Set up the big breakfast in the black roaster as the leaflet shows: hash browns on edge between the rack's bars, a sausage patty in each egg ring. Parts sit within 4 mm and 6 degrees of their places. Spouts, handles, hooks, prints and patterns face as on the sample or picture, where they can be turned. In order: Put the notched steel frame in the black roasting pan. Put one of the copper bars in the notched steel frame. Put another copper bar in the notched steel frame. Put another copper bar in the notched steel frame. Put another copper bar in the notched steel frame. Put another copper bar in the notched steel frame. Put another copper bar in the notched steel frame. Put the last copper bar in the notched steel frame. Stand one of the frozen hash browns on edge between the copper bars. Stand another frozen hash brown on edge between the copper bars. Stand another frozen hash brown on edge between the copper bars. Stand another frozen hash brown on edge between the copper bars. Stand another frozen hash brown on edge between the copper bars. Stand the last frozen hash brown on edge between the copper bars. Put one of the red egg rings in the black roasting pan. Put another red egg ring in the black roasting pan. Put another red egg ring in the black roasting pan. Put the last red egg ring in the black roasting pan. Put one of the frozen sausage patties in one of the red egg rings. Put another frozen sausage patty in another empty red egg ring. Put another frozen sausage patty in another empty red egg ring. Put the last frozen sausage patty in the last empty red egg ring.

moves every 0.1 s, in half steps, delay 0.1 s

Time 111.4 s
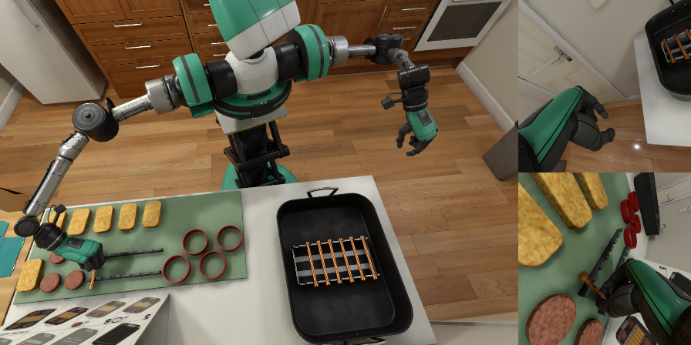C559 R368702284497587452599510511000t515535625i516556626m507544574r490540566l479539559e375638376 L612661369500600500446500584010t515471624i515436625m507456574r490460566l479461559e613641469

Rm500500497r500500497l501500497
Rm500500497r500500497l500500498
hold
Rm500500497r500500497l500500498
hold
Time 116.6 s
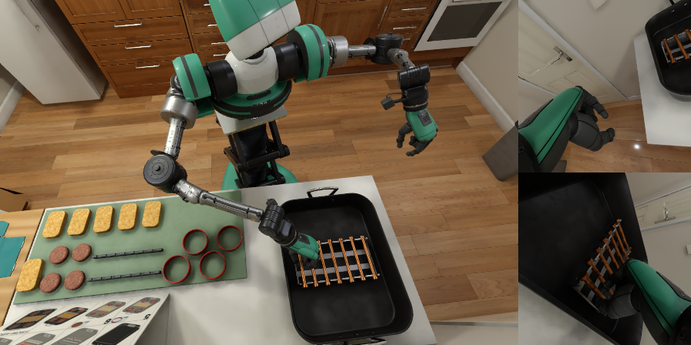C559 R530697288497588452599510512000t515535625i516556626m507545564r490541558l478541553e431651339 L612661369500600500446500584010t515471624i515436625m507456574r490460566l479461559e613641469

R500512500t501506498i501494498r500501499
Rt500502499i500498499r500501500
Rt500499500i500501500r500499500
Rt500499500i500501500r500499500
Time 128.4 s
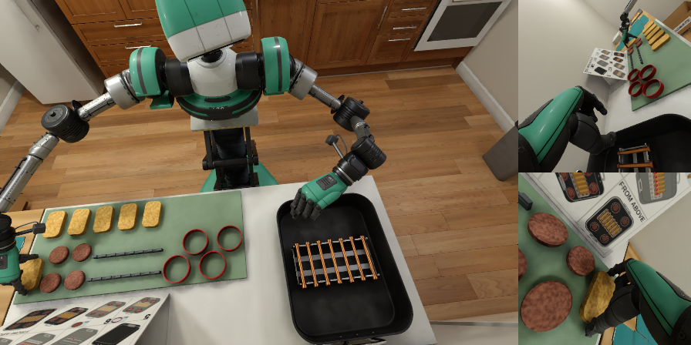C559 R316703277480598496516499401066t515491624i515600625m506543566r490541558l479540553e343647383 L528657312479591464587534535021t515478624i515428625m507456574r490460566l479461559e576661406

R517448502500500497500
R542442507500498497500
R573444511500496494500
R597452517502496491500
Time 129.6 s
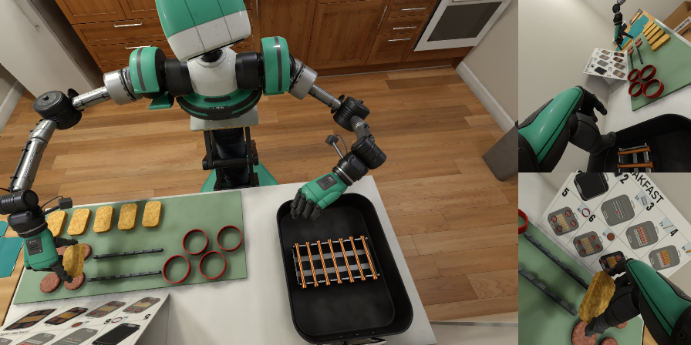C559 R365682285505600497528496404066t515491624i515600625m506544564r490542557l478541552e337640391 L528656312479591464587534535021t515478624i515428625m507456574r490460566l479461559e576661406

R617480516503490479500
R616482517504488477500
R613482517503488476500
R616482517501490477500
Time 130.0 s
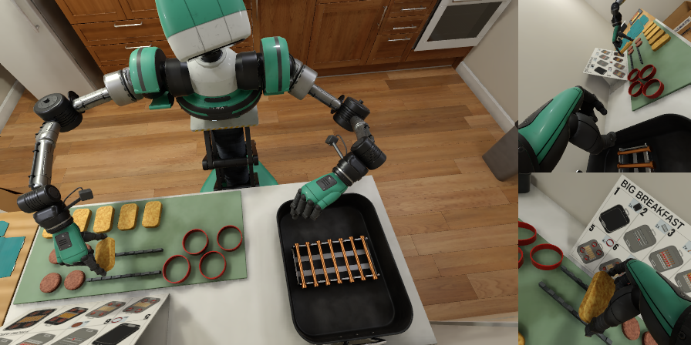C559 R389678288519598500534494406066t515491624i515600625m506544564r490542557l478541552e339641389 L528657312479591464587534535021t515478624i515428625m507456574r490460566l479461559e576661406

R616482517501490477500
R616482517503488479500e518506471
R613480517503488479500e519506469
R613480517503490479500e523506465
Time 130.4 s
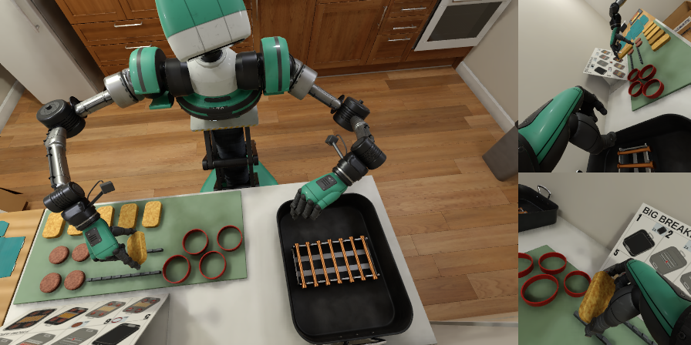C559 R413675292534594504540489409066t515491624i515600625m506544564r490542557l478541552e342643384 L528657312479591464587534535021t515478624i515428625m507456574r490460566l479461559e576661406

R614484519501490477500
R616482517501490477500
R616482517501490477500
R611482516503490479500
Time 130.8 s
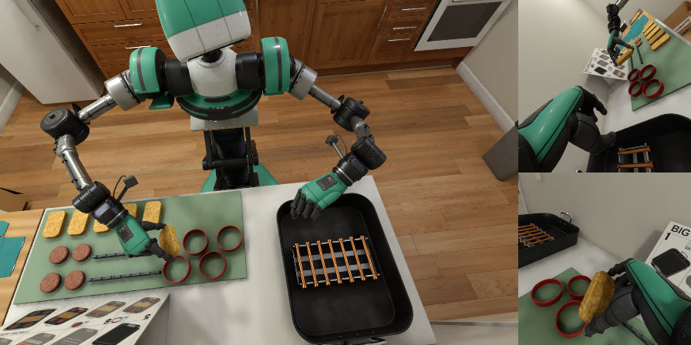C559 R436671296547588509545485412066t515491624i515600625m506544564r490542557l478541552e347645376 L528657312479591464587534535021t515478624i515428625m507456574r490460566l479461559e576661406

R604484515502490480500
R586486512502492483500e534510468
R561490509501494487500
R534494506
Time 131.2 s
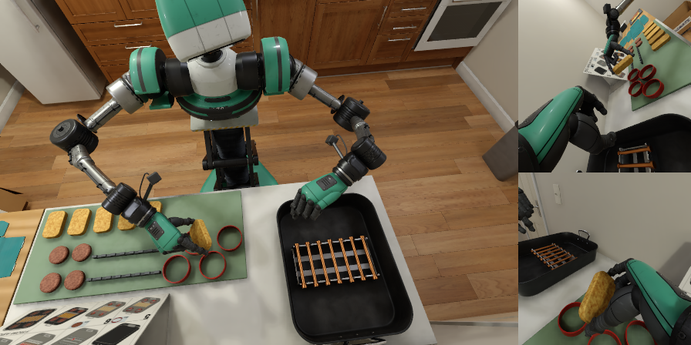C559 R458668299558581514549480415066t515491624i515600625m506544564r490542557l478541552e355649369 L528657312479591464587534535021t515478624i515428625m507456574r490460566l479461559e576661406

R514498505
R503498503500500497500
hold
hold
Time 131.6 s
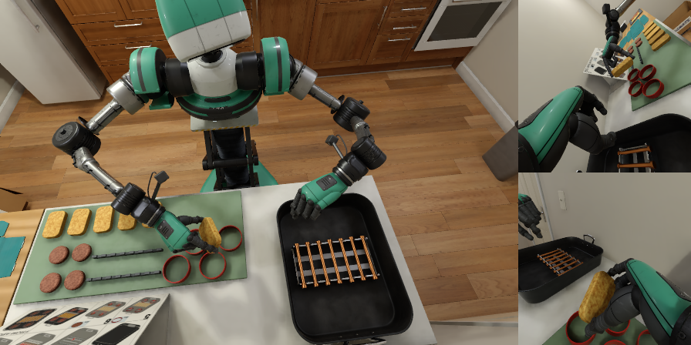C559 R462667300560579515549478416066t515491624i515600625m506544564r490542557l478541552e357649367 L528657312479591464587534535021t515478624i515428625m507456574r490460566l479461559e576661406

B500500499
B498501491
B495503477
Rt501511503r500501499l500501499 B492505459
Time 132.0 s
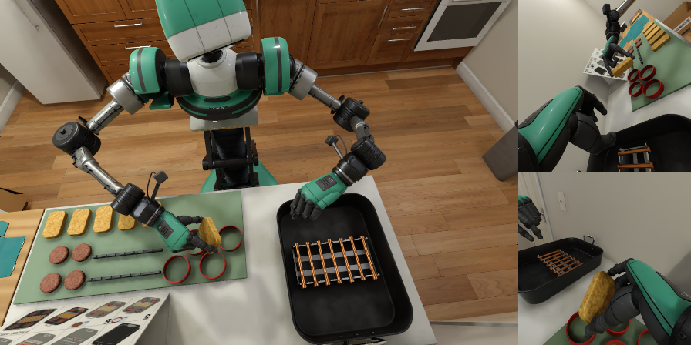C559 R462667300561578514548478415066t515491624i515600625m506544564r490542557l478541552e356649368 L527657311479591464588534534021t515478624i515428625m507456574r490460566l479461559e576661405

B490507444
R499498501 B488509433
B486510427
B486511426
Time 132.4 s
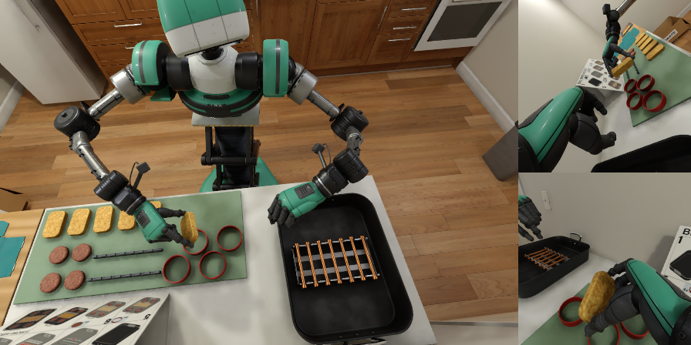C559 R444667305562578506536478409066t516491624i515600625m506544564r490542556l478542551e349649387 L510657307474591467592534521021t515478624i515428625m507456574r490460566l479461559e572661393

B487510430
R501498501 B489509438
B491506451
B494504466
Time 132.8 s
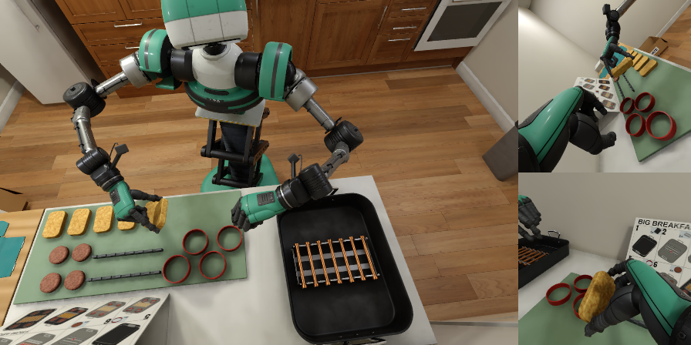C559 R421667316562578493517478404066t516491624i515600625m506544564r490542556l478542551e345649415 L487656305468591473594534503021t515478624i515428625m507456574r490460566l479461559e565661377

B497502484
hold
hold
hold
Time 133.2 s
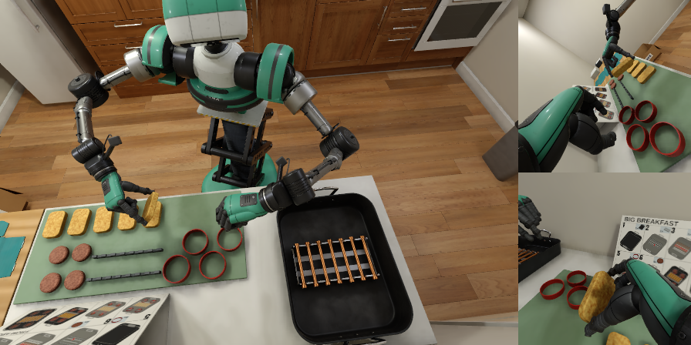C559 R415667320562578489511478403066t516491624i515600625m506544564r490542556l478542551e344649424 L479656305466591475594534497021t515478624i515428625m507456574r490460566l479461559e561661372

hold
hold
L488498508499500501500
L475500516498498506500
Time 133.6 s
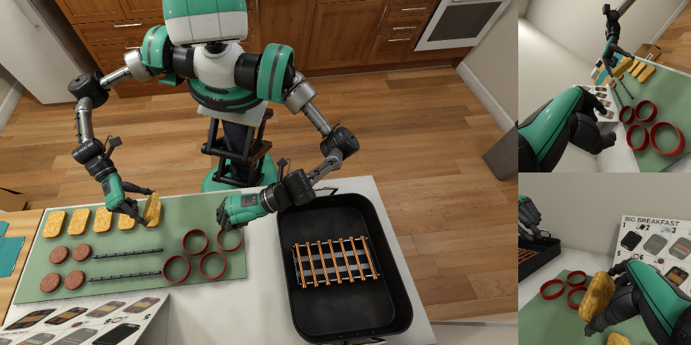C559 R415667320561578490512478403066t516491624i515600625m506544564r490542556l478542551e344649423 L479657305466591475594534497021t515478624i515428625m507456574r490460566l479461559e561661372

L453500525495498512500
L436500536491496516500
L418500547488496519500
L407500554489494522500
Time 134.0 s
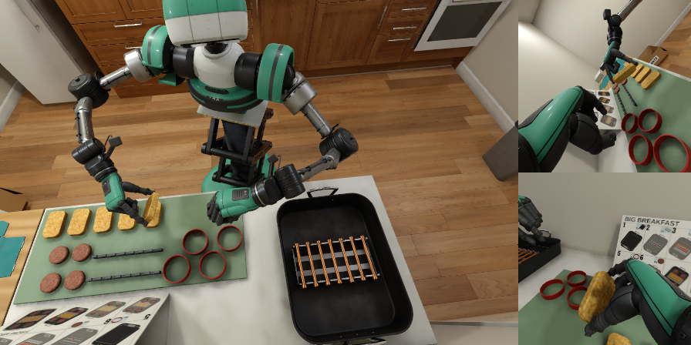C559 R415667320561578490512478403066t516491624i515600625m506544564r490542556l478542551e344649423 L471656309461587471592540498021t515478624i515428625m507456574r490460566l479461559e561664373

L400500555490494523500
L400502555489494525500
L400504553487496523500
L402504550487496523500
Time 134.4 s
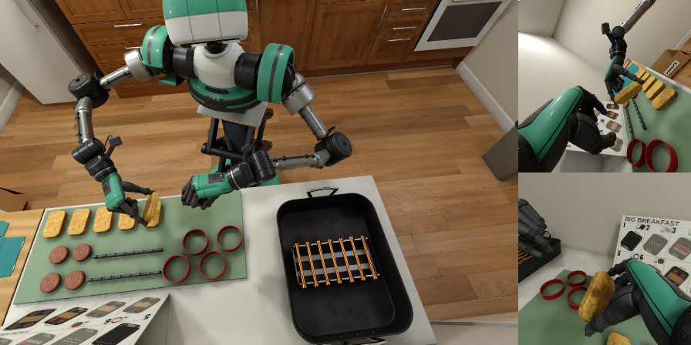C559 R415667320561578490512478403066t516491624i515600625m506544564r490542556l478542551e344649423 L451656320450578463585553498021t515478624i515428625m507456574r490460566l479461559e558671375

Rt500510502 L408506544490496520500
L418510535492496515500
L437512519495498509500
L459512507
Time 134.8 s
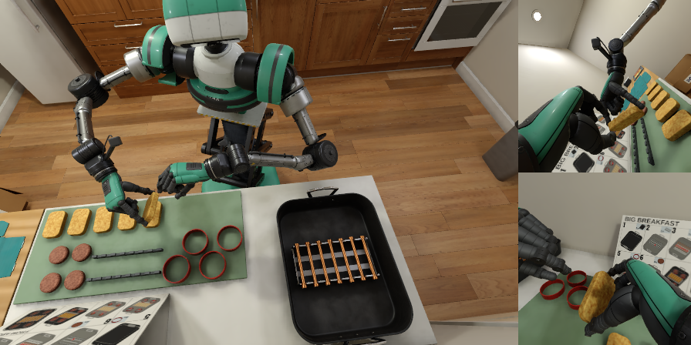C559 R415667320561578490512478403066t515491624i515600625m506544564r490542556l478542551e344649423 L432657328441568456577564496021t515478624i515428625m507456574r490460566l479461559e548680374

L482510500
hold
hold
hold
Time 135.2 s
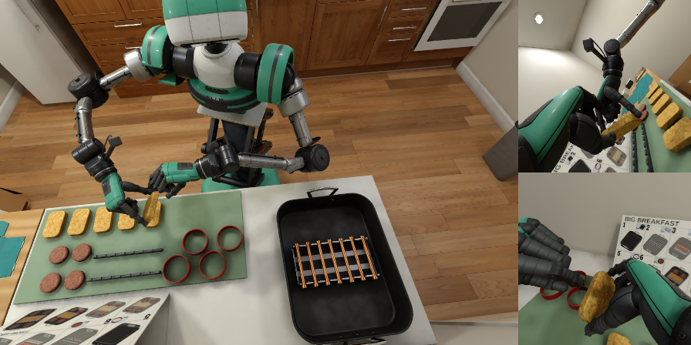C559 R415667320561578490512478403066t515491624i515600625m506544564r490542556l478542551e344649423 L426659329440567455576565495021t515478624i515428625m507456574r490460566l479461559e543682374

hold
L498502493499500501500
L494506486
L486512482497500503500
L482518481497500503500
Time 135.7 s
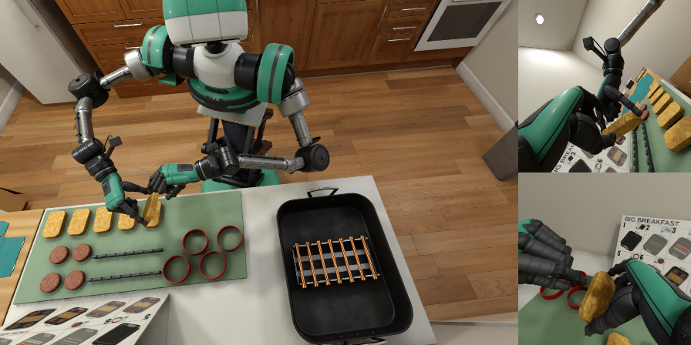C559 R415667320561578490512478403066t515491624i515600625m506544564r490542556l478542551e344649423 L426660327440566455575566495021t515478624i515428625m507456574r490460566l479461559e543682374

L479522481497500503500
L481520483
L482516487
L487512491
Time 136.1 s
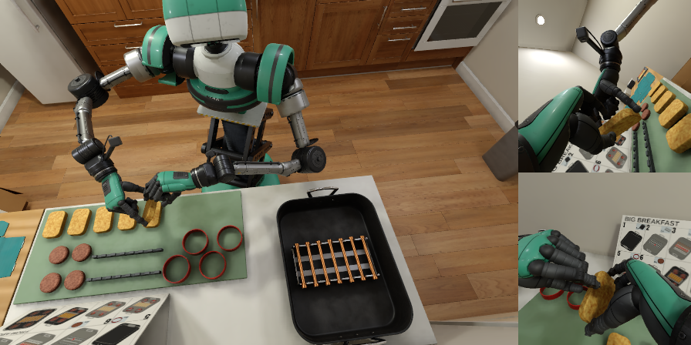C559 R415667320561578490512478403066t515491624i515600625m506544564r490542556l478542551e344649423 L422664324439564454574567494021t515478624i515428625m507456574r490460566l479461559e540684373

L493506496
L499502499
hold
Rt499510502i501490502 Lt500498500i500502500
Lt500496500i500504500
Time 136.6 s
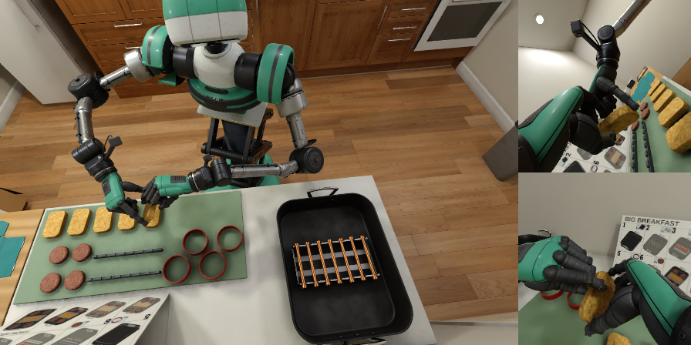C559 R415667320561578490512478403066t515491624i515600625m506544564r490542556l478542551e344649423 L420666322439564454574567494021t515478624i515428625m507456574r490460566l479461559e538684373

Li500504500
Lt500497500i500504500
Lt500497500i500504500
Li500504500
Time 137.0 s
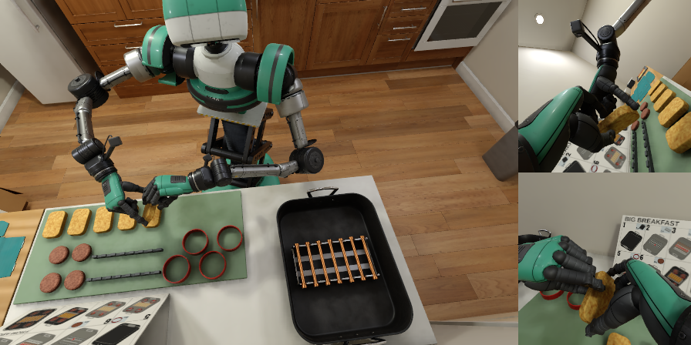C559 R415667320561578490512478403066t514491624i515599625m506544564r490542556l478542551e344649423 L420666322439564454574567494015t515474624i515432625m507456574r490460566l479461559e538684373

Lt500497500i500504500
Li500504500
Rt502510503 Lt500497500i500504500
Lt500497500i500505500
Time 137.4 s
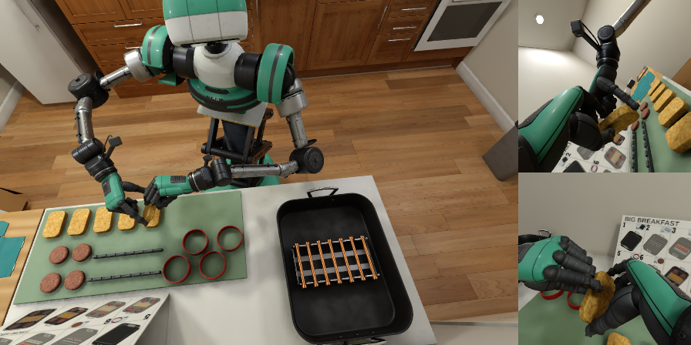C559 R415667320561578490512478403066t514491624i515599625m506544564r490542556l478542551e344649423 L420666322439564454574567494009t515471624i515437625m507456574r490460566l479461559e538684373

Li501505500
Lt500499500i500502499
Lt501495499i501505498m500500498r500500499l500500499
Lt501493498i501507497m500500497r500500497l501500497
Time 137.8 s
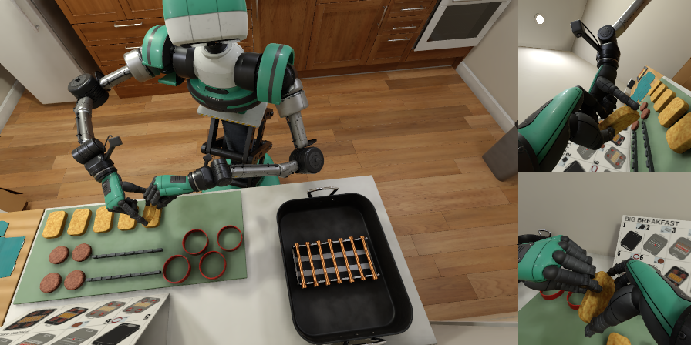C559 R415667320561578490512478403066t515490624i515599625m506544564r490542556l478542551e344649423 L420665322439564454574567494007t515470624i516440626m507456574r490460566l479461559e538684373

Lt501492498i501507498m500500497
Lm500500497r500500497l501499497
Lm500500497r500500497
Lm500500497l500500498
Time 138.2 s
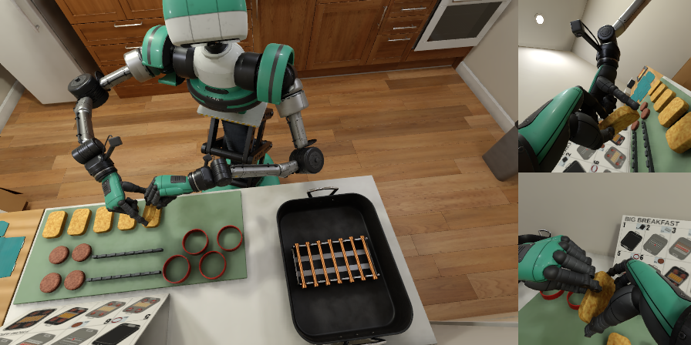C559 R415667320561578490512478403067t516490624i515599625m506544564r490542556l478542551e344649423 L420666322439564454574567494006t515469624i516440625m507456570r490460563l479461556e538684373

Lm500500497r500500497l500500498
hold
Rt500506502i500496501 Lm500500497r500499498l500499498
Rt500501500i500499500
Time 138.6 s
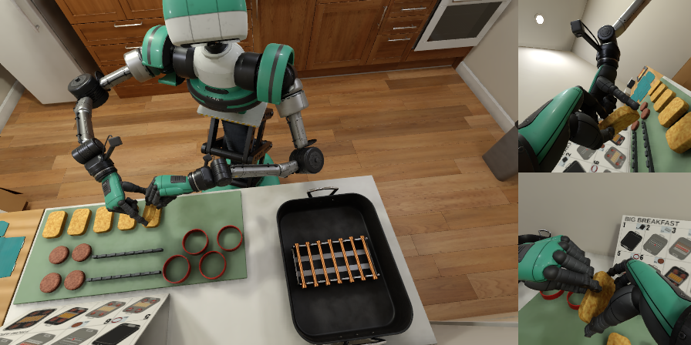C559 R415667320561578490512478403067t516490624i515599625m506544564r490542556l478542551e344649423 L420666322439564454574567494006t515469624i516440625m507456567r490460559l479460554e538684373

Rt500499500i500501500
Rt500499500i500501500 Lm500499498r500499499l500499499
Rt500499500i500502500
Rt500499500i500502500
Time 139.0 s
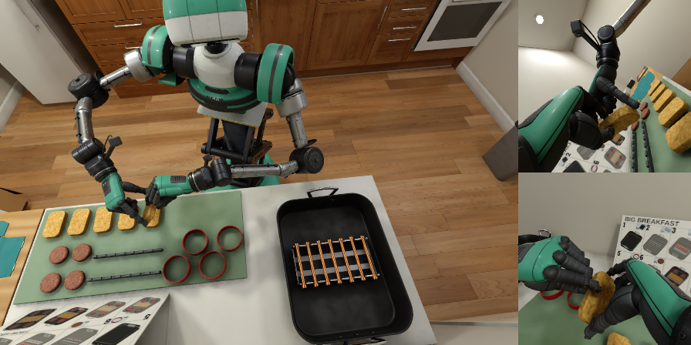C559 R415667320561578490512478403070t515488623i515601625m506544564r490542556l478542551e344649423 L420666322439564454574567494006t515469624i516440625m507456564r490459558l478459552e538684373

Ri500502500 Lr499499499
Ri500503499m500500501r500500501l500500501
Rm500499505r500499502l501498503
Rm500500506r500498506l500499503
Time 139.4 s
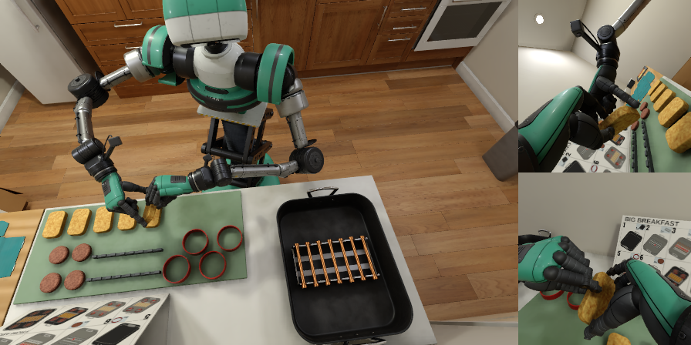C559 R415667320561578490512478403072t515487623i515604624m506544564r490542557l478542551e344649423 L420666322439564454574567494006t515469624i516440625m507455563r490458557l478459552e538684373

Rm500500506r500500504l501498505
Rm500500505r500499503l500500503
Rm500500504r500500502l500500503
Rr500500502l500500502
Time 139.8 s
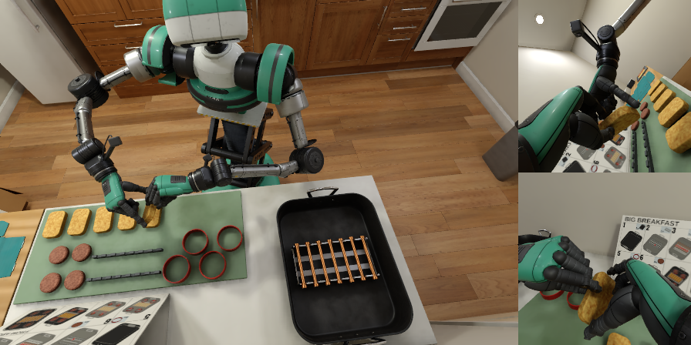C559 R415667320561578490512478403072t515487623i515605624m506544572r490541562l478540557e344649423 L420666322439564454574567494006t515469624i516440625m507455563r489458557l478458552e538684373

Rm500500501r500500502
Rr500500502
R496494502l501500501
R487484502r500500502
R480474504l501499501
